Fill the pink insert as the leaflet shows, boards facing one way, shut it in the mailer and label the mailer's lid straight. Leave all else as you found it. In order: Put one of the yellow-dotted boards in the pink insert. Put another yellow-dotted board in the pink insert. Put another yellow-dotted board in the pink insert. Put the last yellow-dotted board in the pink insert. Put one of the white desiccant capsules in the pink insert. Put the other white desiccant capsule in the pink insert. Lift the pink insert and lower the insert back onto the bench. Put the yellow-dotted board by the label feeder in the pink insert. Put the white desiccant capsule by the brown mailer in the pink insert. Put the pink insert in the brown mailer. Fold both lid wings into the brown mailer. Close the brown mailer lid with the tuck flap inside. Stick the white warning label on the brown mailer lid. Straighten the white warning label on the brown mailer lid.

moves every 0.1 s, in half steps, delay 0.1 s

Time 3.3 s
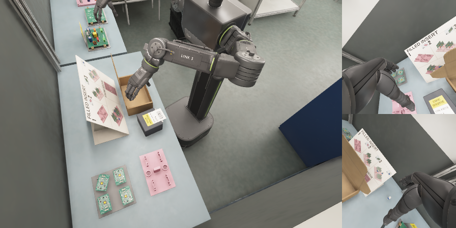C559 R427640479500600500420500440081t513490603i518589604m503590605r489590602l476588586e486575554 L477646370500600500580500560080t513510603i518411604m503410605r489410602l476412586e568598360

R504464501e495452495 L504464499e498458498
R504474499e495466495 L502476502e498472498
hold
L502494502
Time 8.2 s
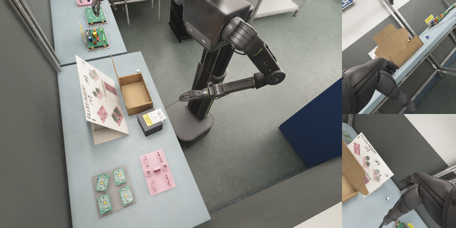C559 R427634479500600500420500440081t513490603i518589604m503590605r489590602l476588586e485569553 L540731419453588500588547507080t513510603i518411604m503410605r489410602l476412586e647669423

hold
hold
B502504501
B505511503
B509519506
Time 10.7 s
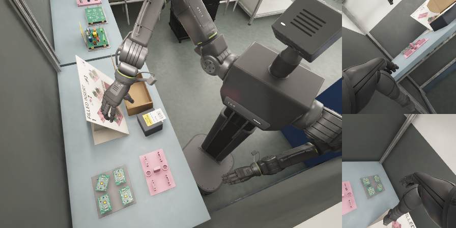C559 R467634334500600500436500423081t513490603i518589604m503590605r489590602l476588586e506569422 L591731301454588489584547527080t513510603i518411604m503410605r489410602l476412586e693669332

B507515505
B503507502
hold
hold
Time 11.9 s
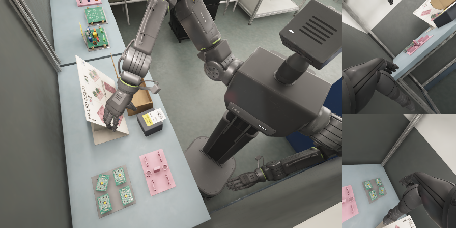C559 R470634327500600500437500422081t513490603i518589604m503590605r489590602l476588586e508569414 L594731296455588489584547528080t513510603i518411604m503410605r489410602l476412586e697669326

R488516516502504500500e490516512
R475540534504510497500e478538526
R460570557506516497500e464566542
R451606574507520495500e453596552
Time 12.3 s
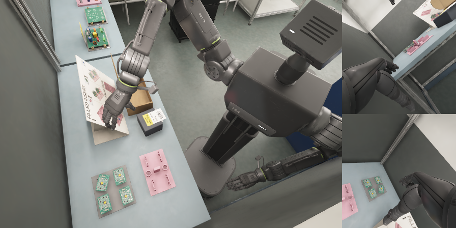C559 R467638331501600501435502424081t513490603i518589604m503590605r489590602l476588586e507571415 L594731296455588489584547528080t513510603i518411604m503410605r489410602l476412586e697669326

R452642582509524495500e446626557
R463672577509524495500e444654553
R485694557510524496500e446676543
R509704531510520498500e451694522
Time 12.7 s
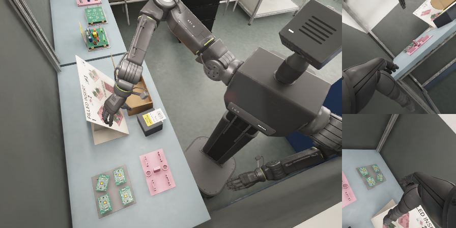C559 R460660344505600505426507433081t513490603i518589604m503590605r489590602l476588586e499589424 L594731297455588489584547528080t513510603i518411604m503410605r489410602l476412586e697669326

R536702498506514501500e462702504 Le500500500
R562688466503510504500
R580662441497504507500
R588630426491502509500e497668456
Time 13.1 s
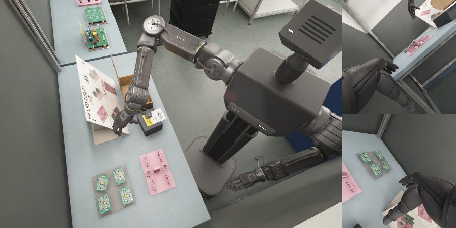C559 R465692344506600508421509440081t513490603i518589604m503590605r489590602l476588586e492621427 L594731297455588488584547528080t513510603i518411604m503410605r489410602l476412586e697669326

R585596422489500510500e503636453
R574566430487500510500e507604456
R554540447e505570467
R534520470492500503500e505538481
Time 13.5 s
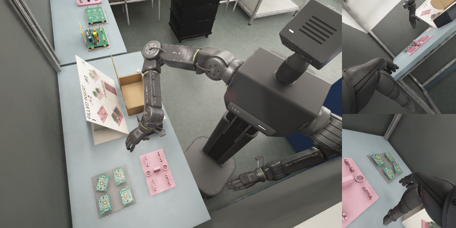C559 R477708332501600502420502440081t513490603i518589604m503590605r489590602l476588586e492645420 L594731296455588489584547528080t513510603i518411604m503410605r489410602l476412586e697669326

hold
hold
hold
hold
hold
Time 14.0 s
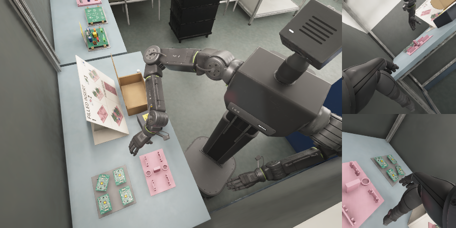C559 R480710329500600500420500440081t513490603i518589604m503590605r489590602l476588586e492650417 L594731296455588489584547528080t513510603i518411604m503410605r489410602l476412586e697669326

hold
R502498500
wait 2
R484504464t500504501i500496501m500496500r500496500l500497502
R465510429t500509501i500491501m500490500r500491500l500493504
R452516398t500505502i500497501m500498500r500494500l500496502
R446518387t500520503i500490502m500494501r500494500l500495502
R447520383500498502500t500503500i500497500m500497500
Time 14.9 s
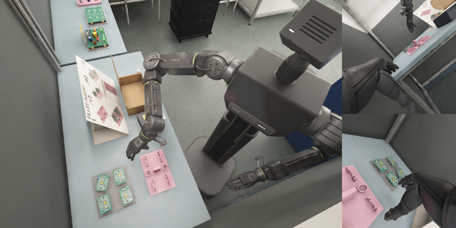C559 R476711321501600500420500440074t513496605i518582606m503583605r490583602l476582589e492657410 L594731297455588488584547528080t513510603i518411604m503410605r489410602l476412586e697669326

R449520382t500510501i500495501
R453522382t501520499i500491501m500494500l500502499
R457524383t500495499i500501499m500499500
R470532383t500505500i500497500m500496500e515520374
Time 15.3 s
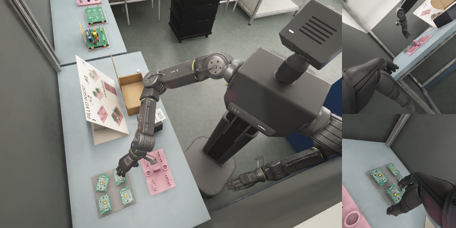C559 R467715302501600500420501439057t513509606i518577607m503579605r490580602l477577591e493666391 L594731296455588488584547528080t513510603i518411604m503410605r489410602l476412586e697669327

R480540388t499485498i500508498m500502499
R492556410i500504499m500502500
R500566437
R503554467m500501500
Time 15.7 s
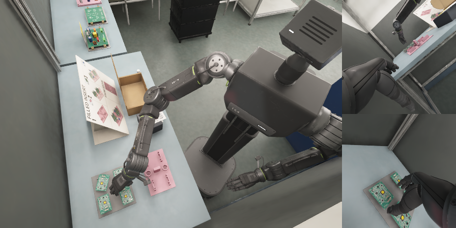C559 R462722283501600501420501439062t512504605i518579606m503579605r490580602l477578591e496669371 L594731296455588489584547528080t513510603i518411604m503410605r489410602l476412586e697669326

hold
hold
hold
hold
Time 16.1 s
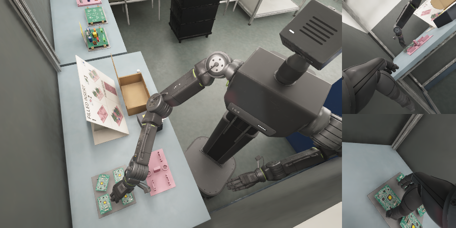C559 R463728279500600500421500439067t512500604i518580605m503579605r490580602l477578590e499671366 L594731296455588489584547528080t513510603i518411604m503410605r489410602l476412586e697669326

R501518504
R499536508
R499544508
R501540506
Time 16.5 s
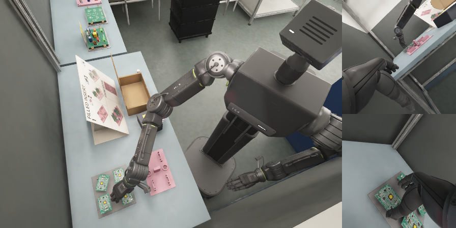C559 R462731279500600500420500439067t512500604i518580605m503580605r490580602l477578590e500672366 L594731296455588489584547528080t513510603i518411604m503410605r489410602l476412586e697669326

R501526504
hold
hold
hold
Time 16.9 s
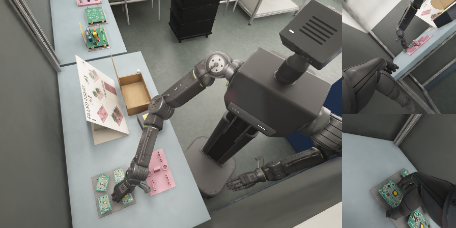C559 R462736280500600500421500439067t512500604i518580605m503579605r490580602l477578590e501673365 L594731296455588489584547528080t513510603i518411604m503410605r489410602l476412586e697669326

hold
Rt501506500i500495500m500494500r500495500l500495501
Rt501511500i500489500m500489500r500489500
Rt500506500i500489500m500489500r500489500l499495501
Rt500505500i500496500m500495500r500495500l499498499
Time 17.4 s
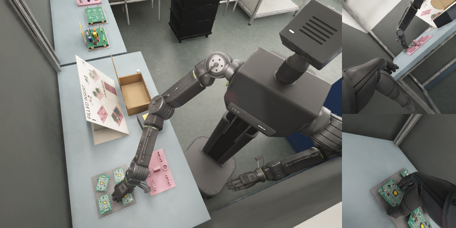C559 R462736280500600500420500439053t513506604i518572606m503572605r490573602l478572593e501673365 L594731296455588489584547528080t513510603i518411604m503410605r489410602l476412586e697669326

Rt500502500i500501500m500501500r500495500l499498499
Rt501507500i500499500m500501500r500497500
Rt501511500i500495500m500498500
Rt501512500i500493500
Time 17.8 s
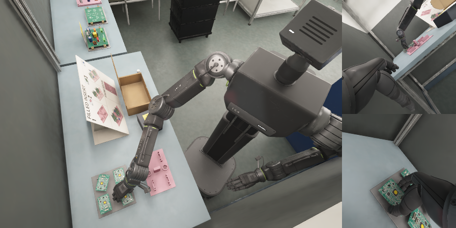C559 R462736280500600500420500439050t513509604i518572606m503571605r490568602l477569592e501673365 L594731296455588489584547528080t513510603i518411604m503410605r489410602l476412586e697669326

Rt500512499i500492499m500496499r500498500l500499500
Rt500511498i500493499m500494499l500495500
Rt500506499l500494500
Rt499500500m500494500l500494500
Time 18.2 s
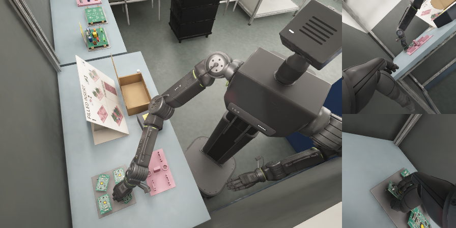C559 R462736280500600500420500439032t513522603i518564605m503568605r490566602l477566592e501673365 L594731296455588489584547528080t513510603i518411604m503410605r489410602l476412586e697669326

Rr500499500l500495500
Rt499490501i500505500m500501500r500502500l500507500
Ri500505501
hold
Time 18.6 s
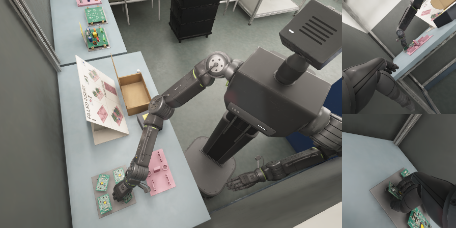C559 R462736280500600500420500439036t512517604i518565605m503566605r490566602l477565592e501673365 L594731296455588489584547528080t513510603i518411604m503410605r489410602l476412586e697669326

Rt500496500
R502498500m501501500
hold
hold
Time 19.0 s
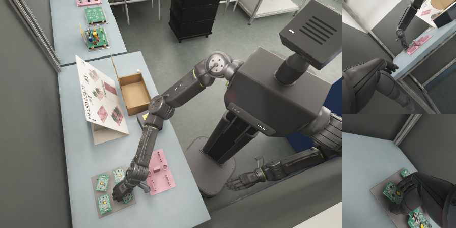C559 R462736280500600500420500439044t512511604i518568606m503568605r490568602l477570592e501673365 L594731296455588489584547528080t513510603i518411604m503410605r489410602l476412586e697669326

R502498500
R499498496500508500500
R495498493500518500500
R493498491500526500500
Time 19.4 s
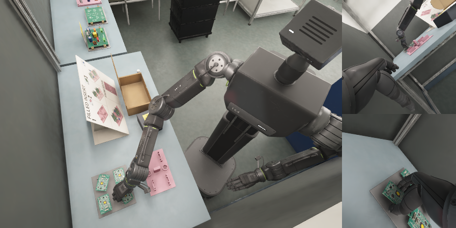C559 R462736280500600500419500441044t512511604i518568606m503568605r490568602l477570592e501673364 L594731296455588489584547528080t513510603i518411604m503410605r489410602l476412586e697669326

R492498489500528500500
R492498489500528500500
R492498489500528500500
hold
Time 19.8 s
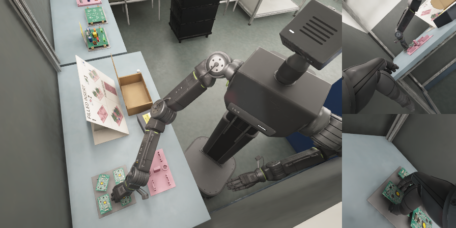C559 R461736278500600500411500454044t512511604i518568606m504568605r490568602l477570592e503673359 L594731296455588489584547528080t513510603i518411604m503410605r489410602l476412586e697669326

hold
R500498500500504502500t501501500
hold
hold
